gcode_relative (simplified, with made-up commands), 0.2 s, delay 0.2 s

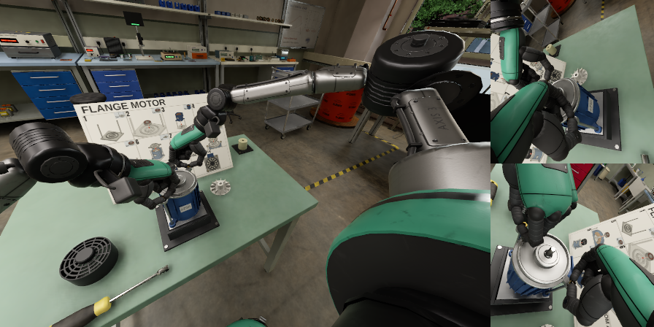R 524 -133 162, -2 -1 -100, 48 88 -2, 0, tips 17 35 105, 19 55 108, 6 44 69, -10 40 61, -21 40 56. L 436 -44 161, 0 2 -100, -48 88 1, 0, tips 18 -38 105, 19 -55 107, 6 -44 68, -10 -40 60, -21 -40 55. Base. Head -33 32. Camera 137 -50 491, 62 -46 -63, -55 -83 8

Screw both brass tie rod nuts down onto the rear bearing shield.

T1 G91 G1 X0.4 Y-1.4 Z-0.1 A-0.2 B-0.1 C-10.6 S0.1
T1 M100 (middle) 0.0 0.0 -1.4
T1 M100 (ring) 0.1 0.5 -1.2
T1 M100 (little) -0.3 -0.1 -1.1
T2 G91 G1 X-0.4 Y-0.8 Z0.3 A-0.1 B0.3 C-10.0 S0.0
T2 M100 (thumb) 0.0 -1.1 0.2
